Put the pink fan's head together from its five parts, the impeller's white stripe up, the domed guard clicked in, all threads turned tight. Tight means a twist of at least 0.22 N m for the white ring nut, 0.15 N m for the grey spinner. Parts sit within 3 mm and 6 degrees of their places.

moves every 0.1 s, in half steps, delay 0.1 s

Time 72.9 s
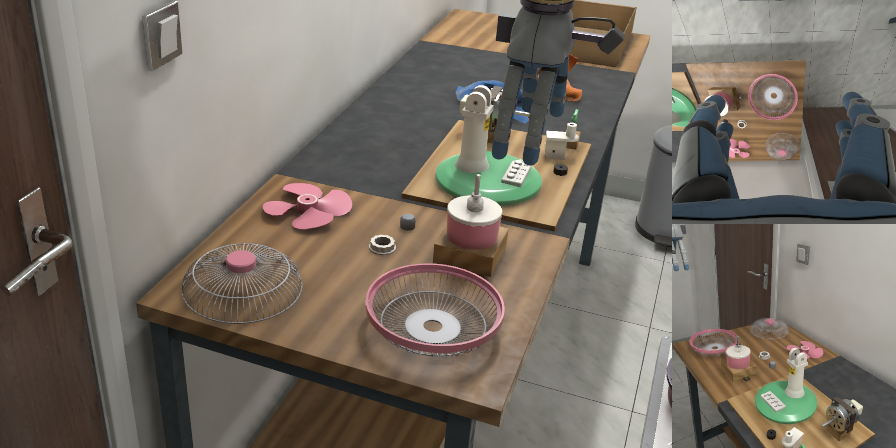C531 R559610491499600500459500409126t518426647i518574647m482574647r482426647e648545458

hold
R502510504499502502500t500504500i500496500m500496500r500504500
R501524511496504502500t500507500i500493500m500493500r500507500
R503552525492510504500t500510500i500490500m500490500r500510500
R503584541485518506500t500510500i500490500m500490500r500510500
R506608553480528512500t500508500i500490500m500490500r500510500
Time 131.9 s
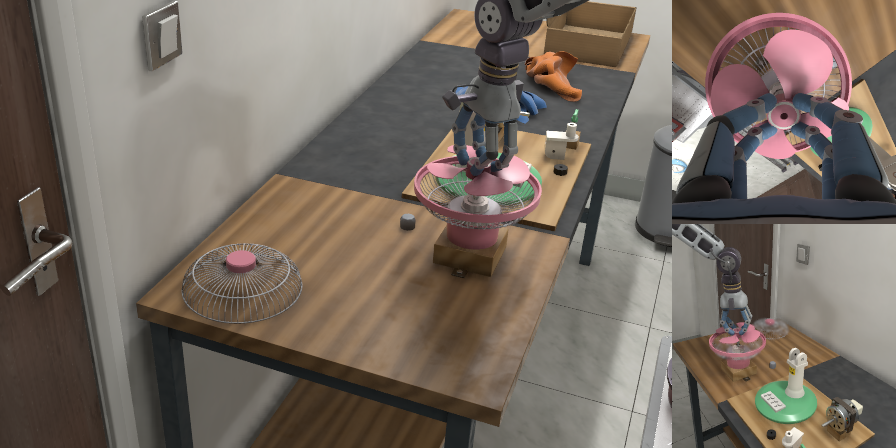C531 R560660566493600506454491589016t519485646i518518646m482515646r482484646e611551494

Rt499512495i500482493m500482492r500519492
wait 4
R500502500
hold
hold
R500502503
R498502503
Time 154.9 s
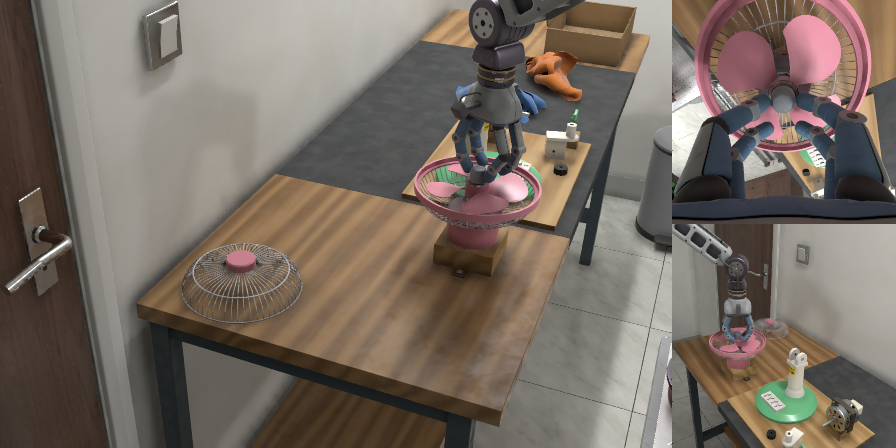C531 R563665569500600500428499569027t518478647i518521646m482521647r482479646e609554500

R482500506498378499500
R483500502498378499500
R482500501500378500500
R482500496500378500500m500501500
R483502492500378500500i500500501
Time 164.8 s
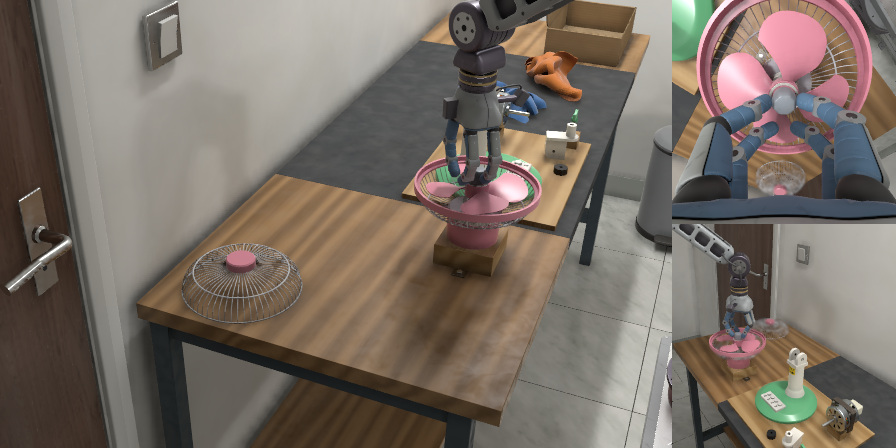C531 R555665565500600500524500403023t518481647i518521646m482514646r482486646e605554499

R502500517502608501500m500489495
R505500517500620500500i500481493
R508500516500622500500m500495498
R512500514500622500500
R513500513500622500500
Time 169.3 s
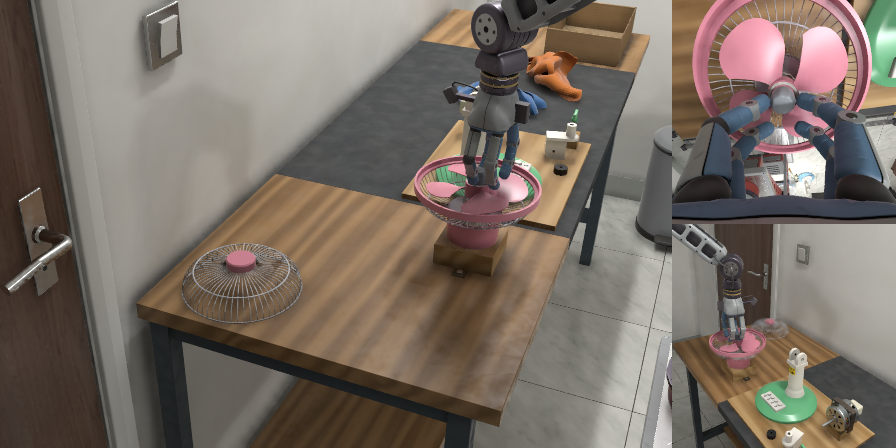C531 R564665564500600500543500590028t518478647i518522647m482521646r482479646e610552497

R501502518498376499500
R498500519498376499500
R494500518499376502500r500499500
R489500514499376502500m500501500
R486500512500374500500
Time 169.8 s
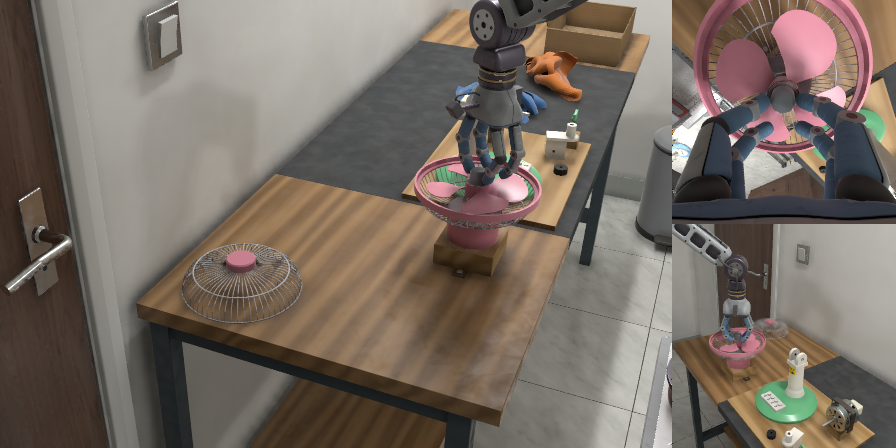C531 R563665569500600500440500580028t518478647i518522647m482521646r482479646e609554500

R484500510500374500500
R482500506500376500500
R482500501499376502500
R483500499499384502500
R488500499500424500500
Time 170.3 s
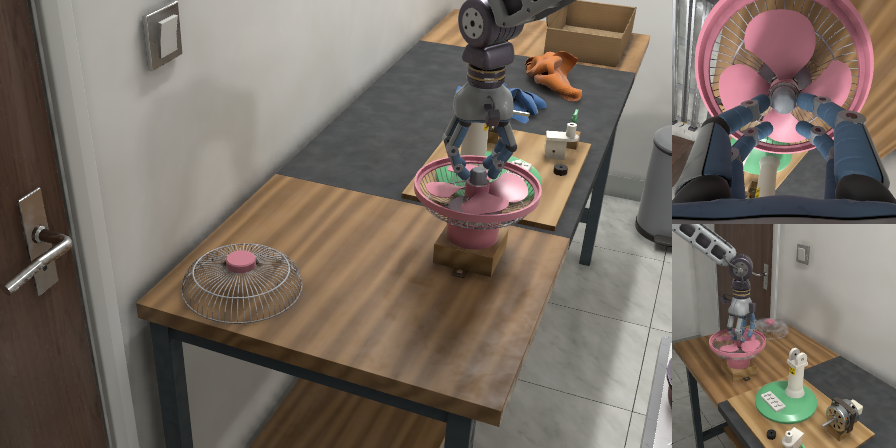C531 R559665570500600500403500475028t518478647i518522647m482522646r482478646e606555502

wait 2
R500500500500500500500
hold
Rt501503499i500498499m500499500r500501500
R502500501500504500500t501506499i500494499m500495500r500504500
R502500501500508500500t500506500i500495500
R502500501500512500500t499500500i500501500m500495500r500504500
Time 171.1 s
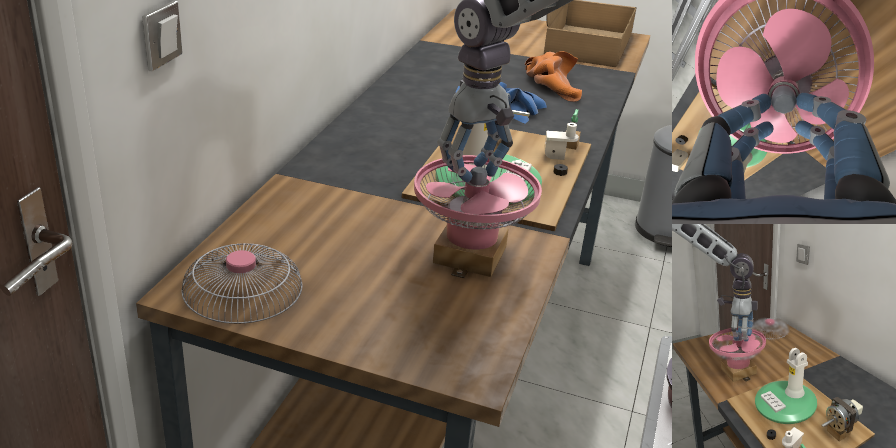C531 R558665570500600500407500463025t519480647i518521647m482521646r482479646e606555502

R503500500500518500500t500499499i500500499m500495500r500504500
R506502502500538500500t500503499i500497499m500499500r500501500
R509500502500560500500t500512496i500485495m500489495r500511495
R513500500500584500500t500520492i500473489m500478489r500522489
R515500497500598500500t500525489i500466484m500472485r500528485
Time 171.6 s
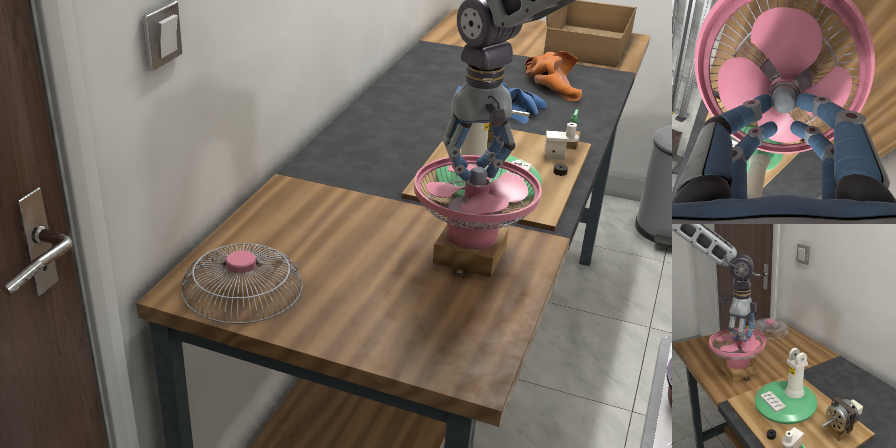C531 R559665571500600500401500489023t518481647i518521646m482514646r482485645e606555502

R517500495500606500500m500481489r500519490
R515498494500608500500m500482490
R513498490501610498500
R510500487501610498500
R507500488500610500500
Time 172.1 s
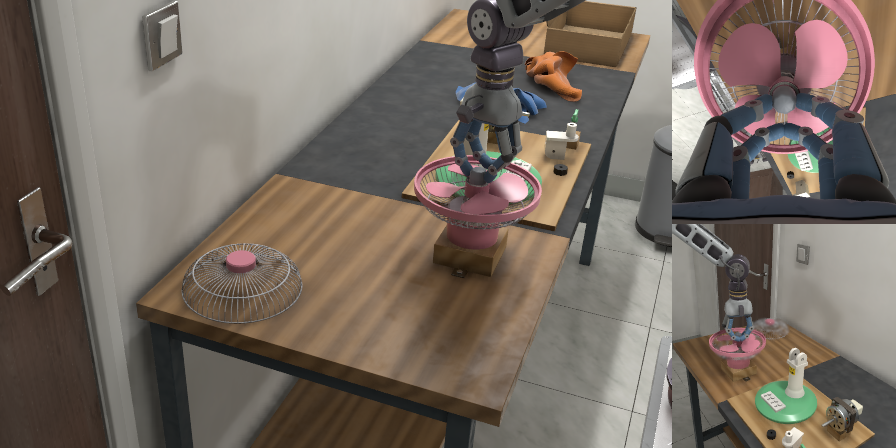C531 R563665569500600500437500578021t518482646i518519646m482505641r482494641e608554500

R504500485500610500500
R501498486500610500500
R500498484500608500500
R496500486501608498500
R493500487501606498500
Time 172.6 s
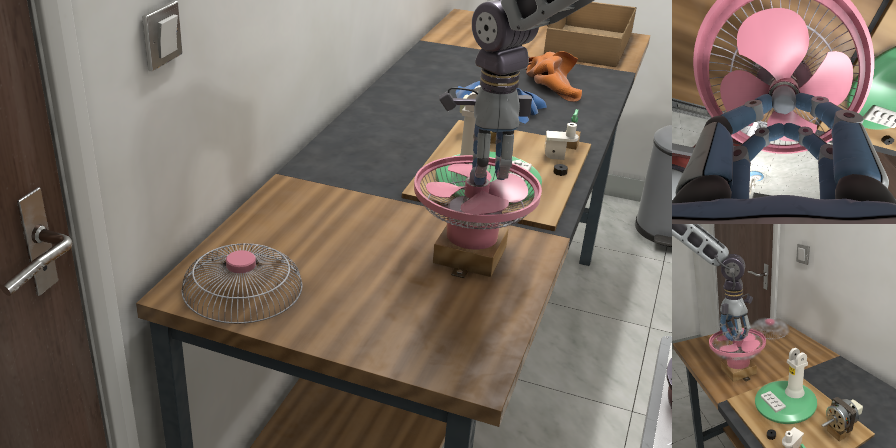C531 R564665565500600499518501598021t518482646i518519646m482505642r482494641e609553498

R493500489503588500500
R495498493502566501500
R495498496500554500500
R495500496500552500500
R494500498500552500500
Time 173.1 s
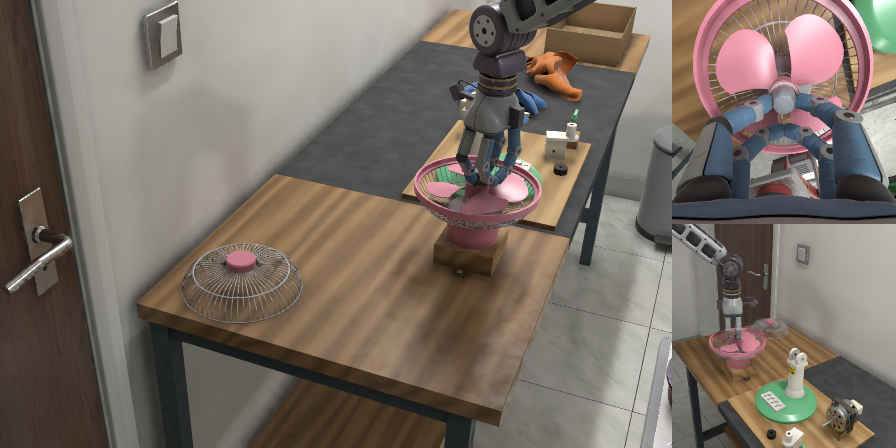C531 R562665562500600500581500559021t518482646i518519646m482505642r482494641e609552497

R494498498500550500500
R496498499500538500500
R497498500501526498500
R499500502501518498500
R499500502500518500500
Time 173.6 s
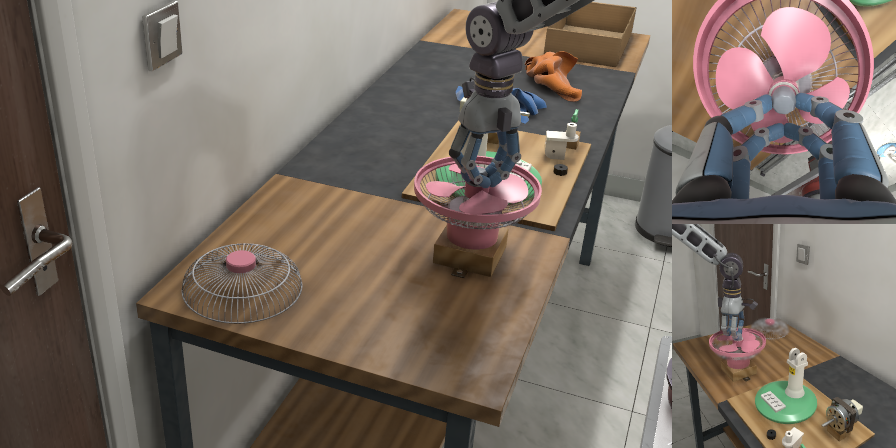C531 R561665562500600500596500529021t518482646i518519646m482505642r482494641e609552497

R499498502500518500500
R499498502500518500500
R499498502500516500500
R499498502500516500500
R499498502501518498500
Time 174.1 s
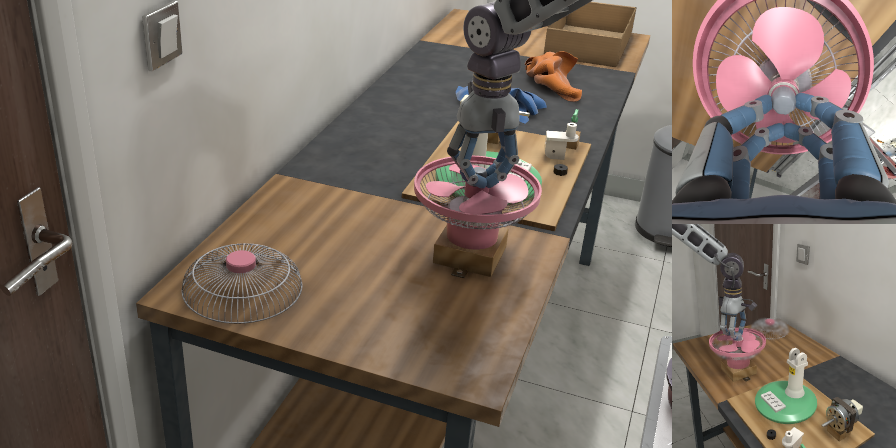C531 R560665562500600499599500517021t517482646i518519646m482505642r482494641e608552497

R499498502501518498500i499468485
R499498502500518500500t502524489i499469485
R499498502500518500500i499468485
R502500501500494500500i498468484
Rt501525488i498469484
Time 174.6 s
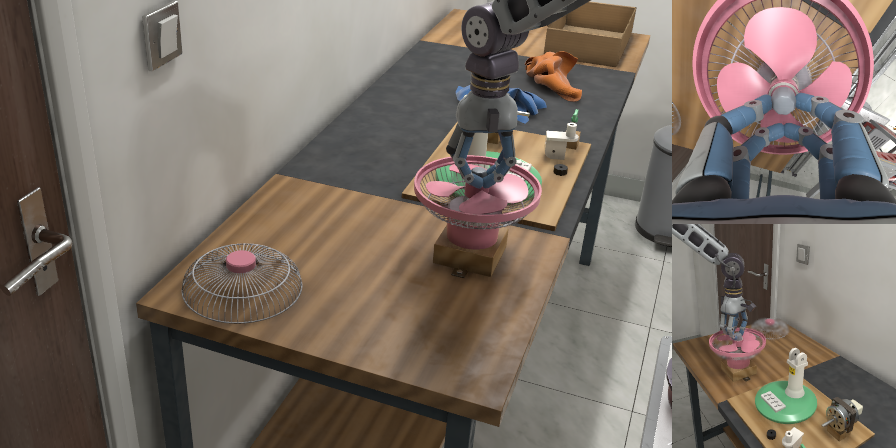C531 R560666562500600499600500502021t518482647i518519646m482505642r482494641e608553497

R501498498i498469485
Ri498469485
Ri499469485
Rt500513495i499483494m500491496r500509496
R500496500t499500500i500499500m500499500r500501500
Rt500499500i500501500m500501500r500499500
hold
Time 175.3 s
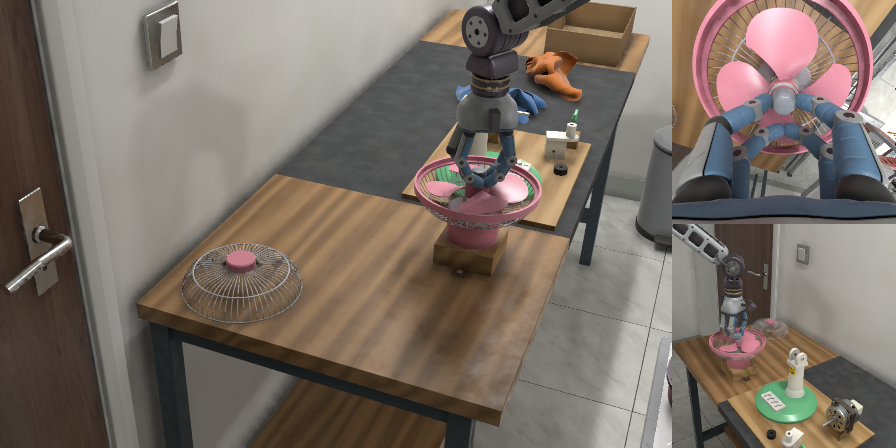C531 R560665562500600499600500508024t519480647i518520647m482506643r482493642e608553497

Rt500500499i500500499m500500499r500500499
Rm500501499r500499499
R500492500t500496499i500504499m500505500r500495500
R500476500t500491500i500508500m500515503r500486503
R482462496t500489500i500512500m500520504r500481504
R453456489500496500500t500489501i500512501m500521504r500480504
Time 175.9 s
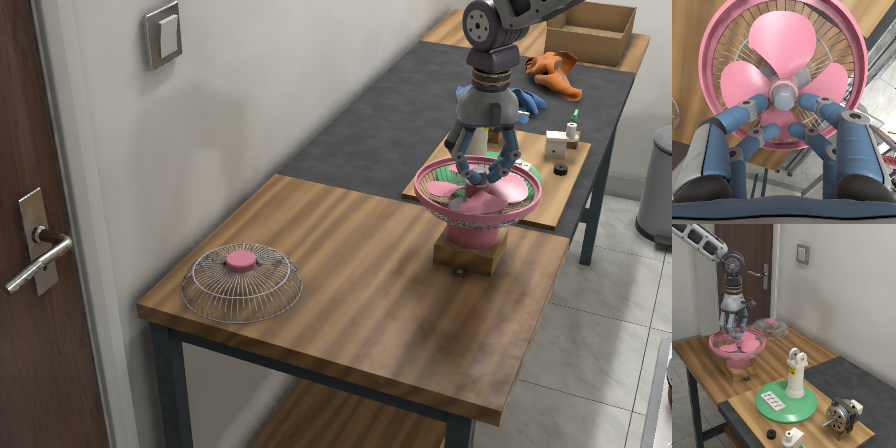C531 R560662562500600500600500507037t519473646i518526646m482515644r482484643e609552496

R420468483500490500500t500493500m500515502r500485502
R395488478500482500500t500497500i500503500m500509501r500491501
R380510477500474500500
R377520475500470500500
R377528475500466500500m500501500
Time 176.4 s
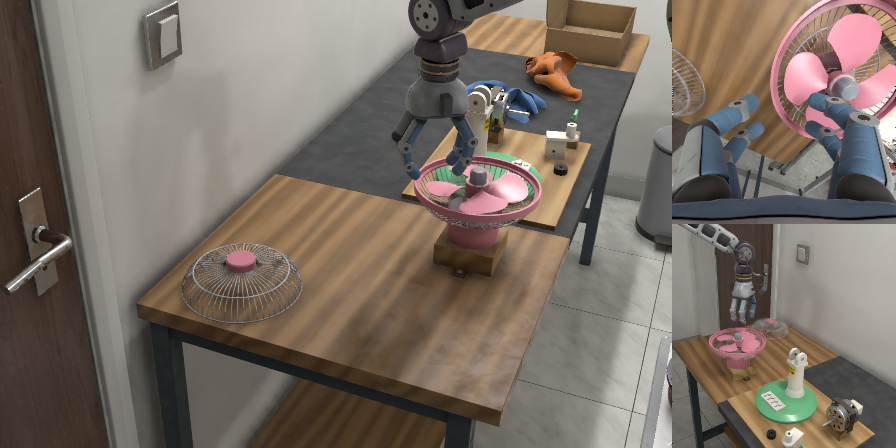C531 R533659556501600500597499524054t519465647i518535646m482534647r482466646e596556497

R377532475500464500500m500501500r500499500
R379534476500460503500
R380534475500460503500
R380534475499460502500
R379534476500460500500
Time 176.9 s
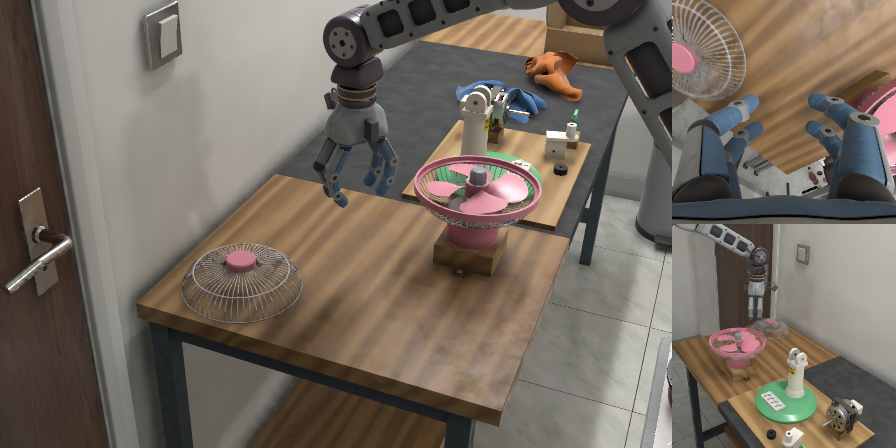C531 R502667549501600500583499556054t519465647i518535646m482535646r482465646e575569501

R379534476499462502500
R379534476500466503500
R383534477500470503500
R389532476502474501500
R408526481500480500500
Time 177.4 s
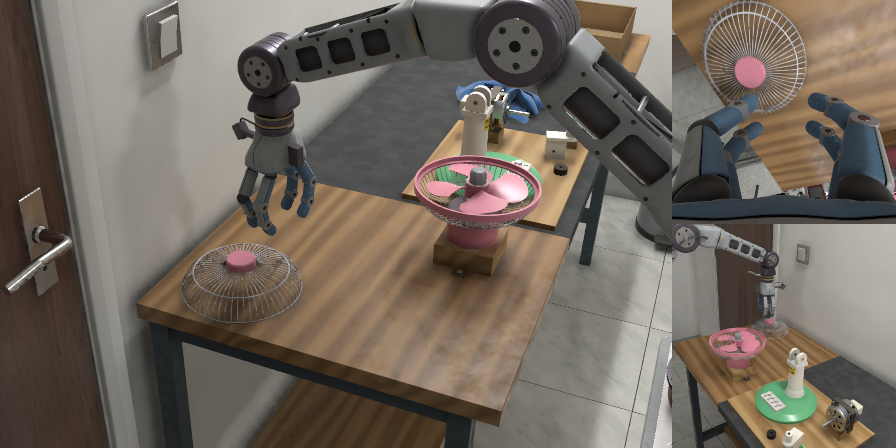C531 R472676543501600500563499577054t519465647i518535646m482535646r482465646e554590502

R436518488499486502500
R467508494
R487504497
hold
hold
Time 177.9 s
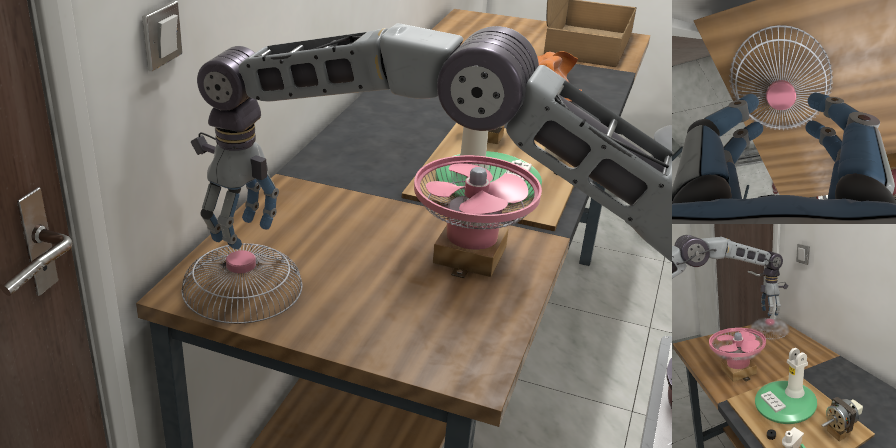C531 R463678541500600500559500581054t519465647i518535646m482535646r482465646e548600502

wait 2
R497512500
R494528498
R494548498
R495558496
R498554499
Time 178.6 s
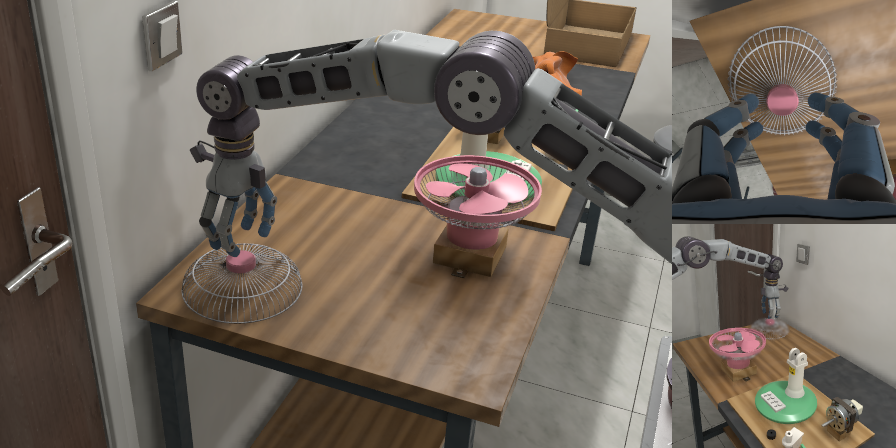C531 R462685541500600500559500581054t519465647i518535646m482535646r482465646e546603503

R498538499
R500518500
R500508500
hold
hold
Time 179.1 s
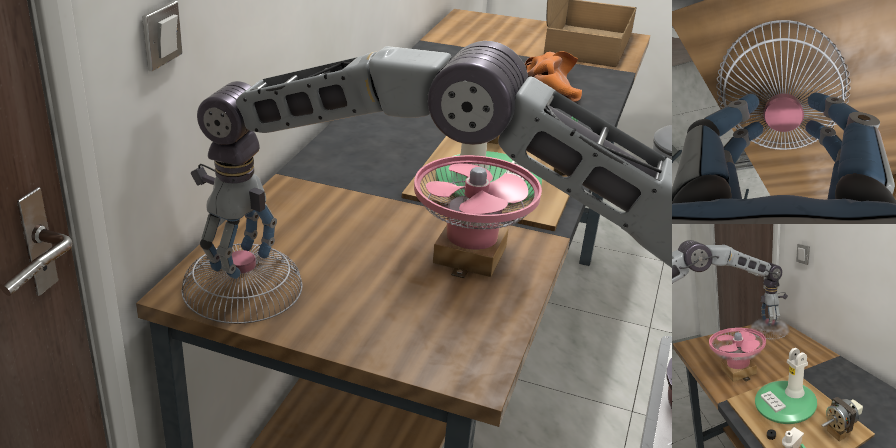C531 R462692541500600500559500581054t519465647i518535646m482535646r482465646e545605503

hold
Rt500502500i500498500m500498500r500501500
Rt500505500i500495500m500495500r500505500
Rt500508500i500492500m500492500r500508500
Rt500510500i500490500m500489500r500511500
Rt500511500i500488500m500488500r500512500
Rt500503499i500496499m500496499r500503499
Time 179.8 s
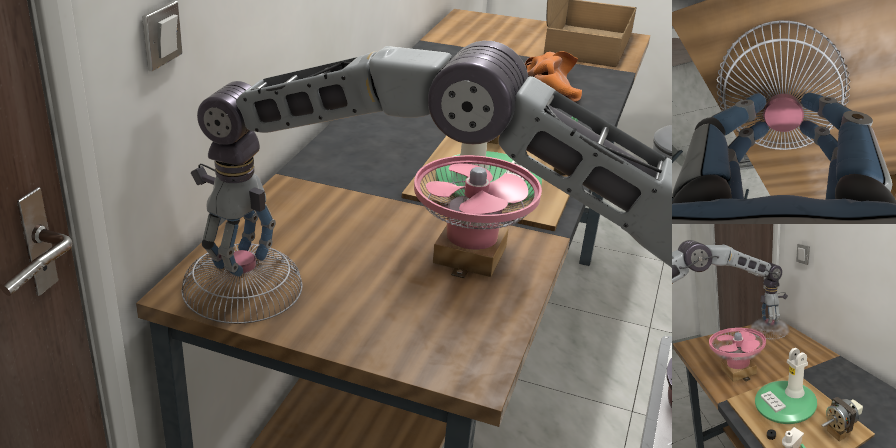C531 R462692541500600500559500581032t519476647i518524647m482524647r482475647e545605503

Rt500508497i500488496m500488496r500512496
Rt500514495i500480492m500479492r500521492
Rt500515495i500478492m500478492r500523492
Rt499515495m500478492
Ri500478492r500523492
Rt499515494m500477491r500523491
Ri500477491r500524491
R500496500t500516493m500476490r500525490
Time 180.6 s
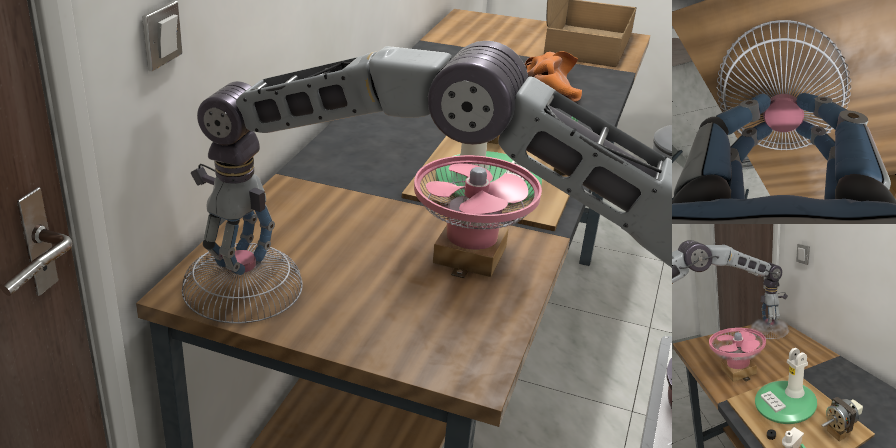C531 R462692541500600500559500581027t519478646i518522645m482522646r482477646e545605503

R500482500i500476490m500475490
R502460501t500517494i500475490r500526490
R512428504i500474489m500474489r500526489
R528400507t499518493i500473488m500472488r500528488
R551388512t499519492i500471487m500471487r500530487
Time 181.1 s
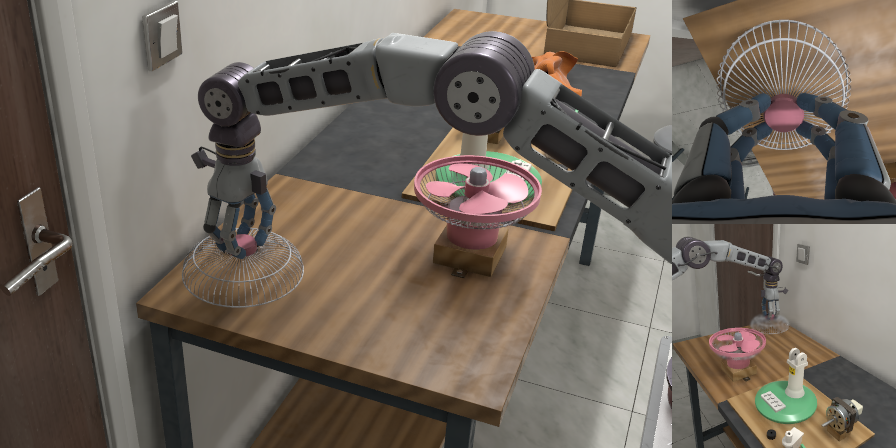C531 R464679542500600500559500581027t519479646i518522645m482522646r482477646e549598502

R575396518
R597412525
R609424527
R616438530
R621448531
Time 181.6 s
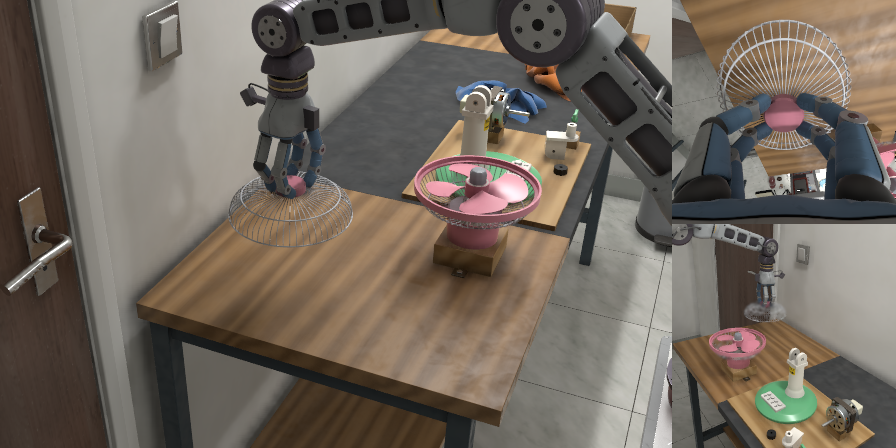C531 R488657548499600500559500581027t519479645i518522645m482522646r482478646e569574501

R625456532
R625460532
R625462532
R625464532
R626466533
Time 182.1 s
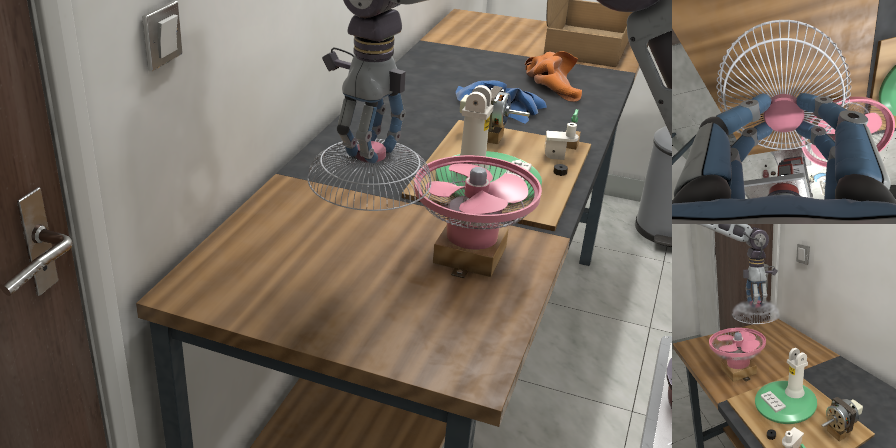C531 R517648555499600500559500581027t519479645i518522645m482522646r482478646e587561498

R628470532
R629480533
R626494533
R613524531
R593548524
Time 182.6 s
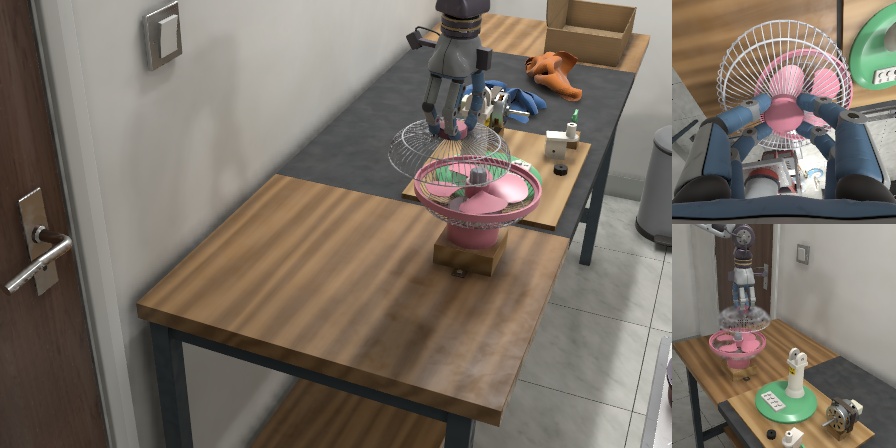C531 R552644564499600500559500581027t519479645i518522645m482522646r482478646e609551494

R556556513
R523544506
R504526501
hold
hold
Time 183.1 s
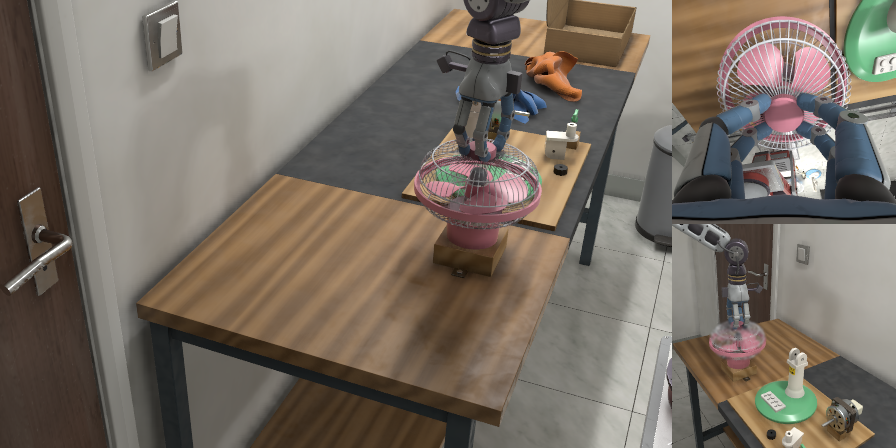C531 R560654566500600500559500581027t519479645i518522645m482522646r482478646e610552495

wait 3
R498500499
R497502498
R498506499
R500510500
R500510500
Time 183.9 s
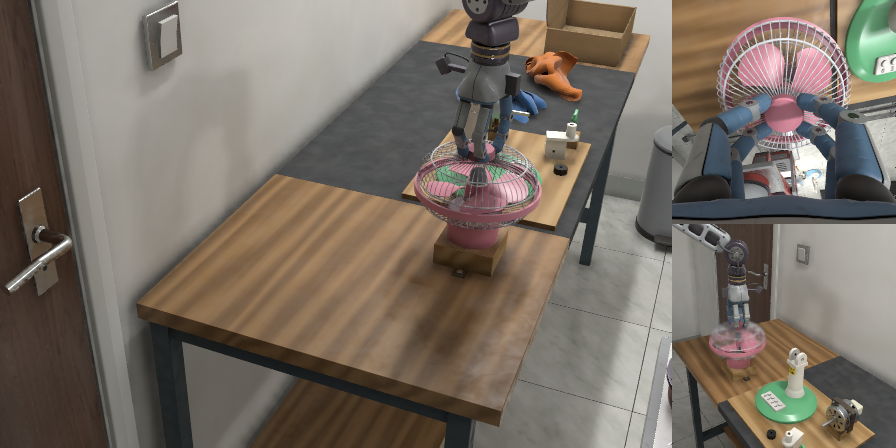C531 R559654566500600500559500581027t519479645i518522645m482522646r482478646e610552495

R500510500
R500510500
R500512500
R500510500
R500510500
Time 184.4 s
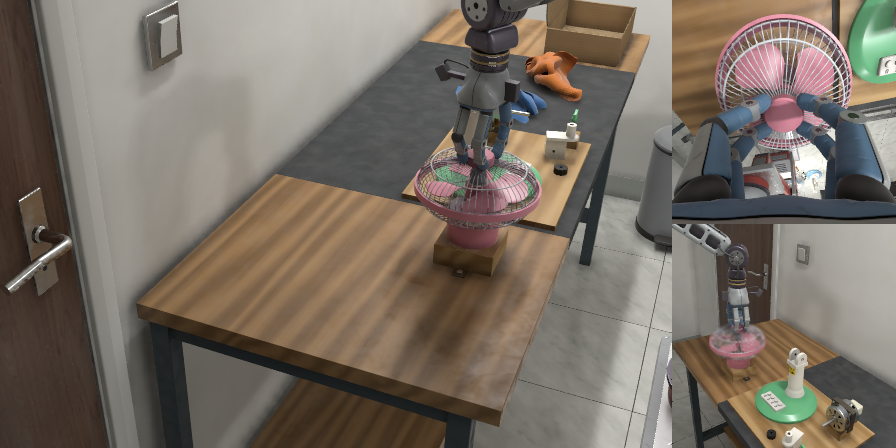C531 R559657566500600500559500581027t519479645i518522645m482522646r482478646e609552496

R500510500
R499512502
R499516502
R500520500
R500524500
R500528500
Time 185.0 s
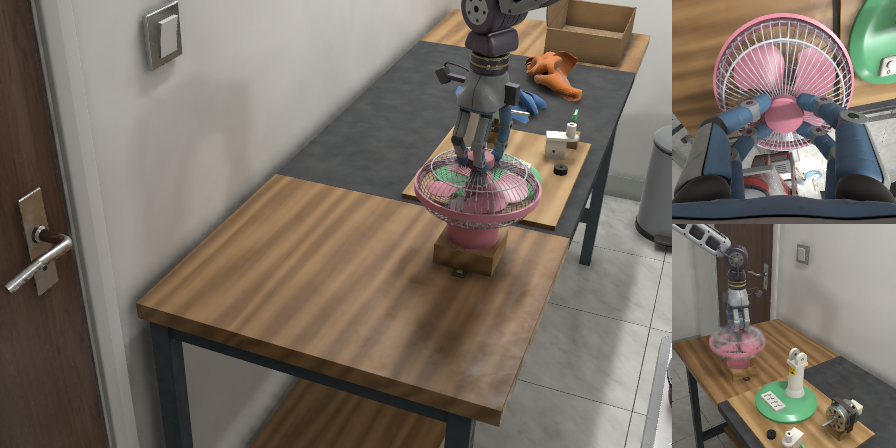C531 R559658566500600501559500581026t519479645i518522645m482522645r482478645e609552497

R500532500
R499500502
R499498502
hold
hold
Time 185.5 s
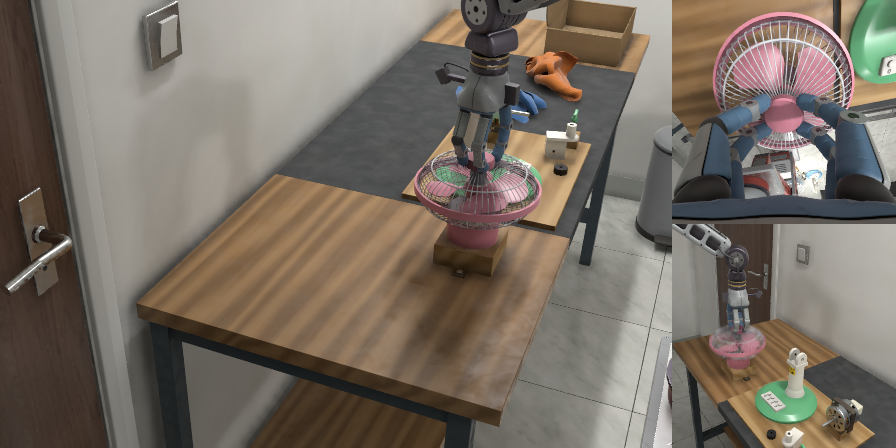C531 R560658566500600500559500581027t519478646i518522645m482522645r482477646e609552497

hold
hold
hold
R499498502
R499496502
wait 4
R499498502t500510497i500485495m500485495r500516495
Rt500501500i500499500m500499500r500501500
R499500502t500499500i500501500m500501500r500499500
hold
Rt500500499
R500498500t500499500i500501500m500501500r500500499
R500486500t500495500i500505500m500505500r500496500
R500470500t499490500i500511500m500510500r500491500
R502444494t499487501i500513501m500513501r500487501
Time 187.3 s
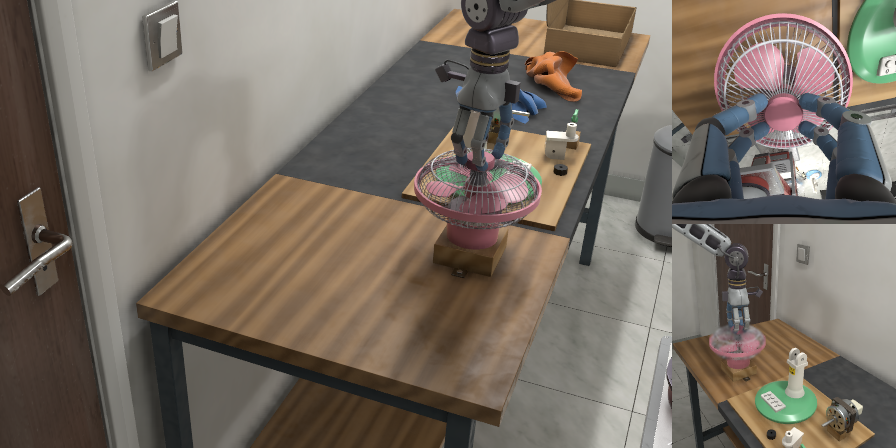C531 R560656566500600500559500581037t519473646i518526646m482527646r482473646e609552497

R507422488t499488501i500513501m500513501r500487501
R518414474t500490501i500510501m500510501r500490501
R526424464m500506500
R527446463
R520468475
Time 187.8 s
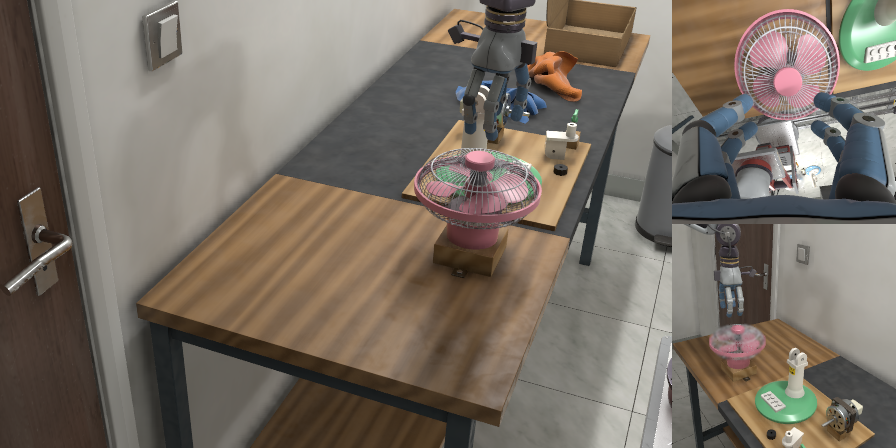C531 R563638560500600501559500581068t519457647i518542647m482542647r482458647e616548487

R510486487i500501500
hold
hold
hold
hold
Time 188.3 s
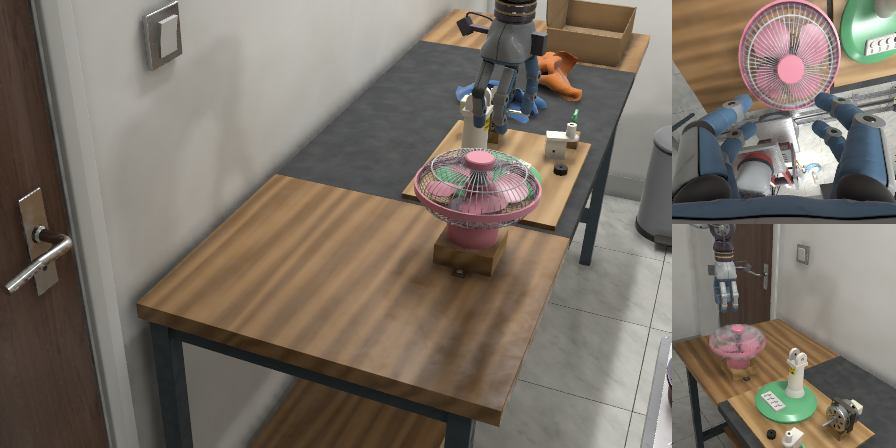C531 R565635558500600500559500581069t519457647i518543647m482543647r482457647e619547483

hold
hold
hold
hold
hold
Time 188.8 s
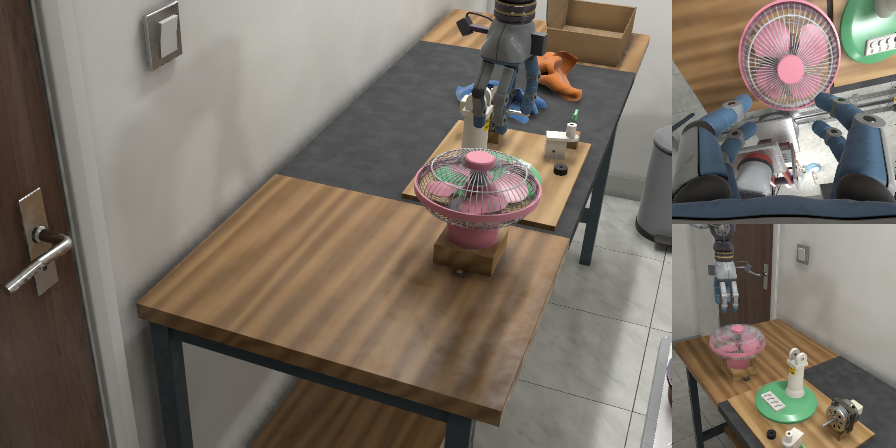C531 R565635558500600500559500581069t519457647i518543647m482543647r482457647e619547483

done
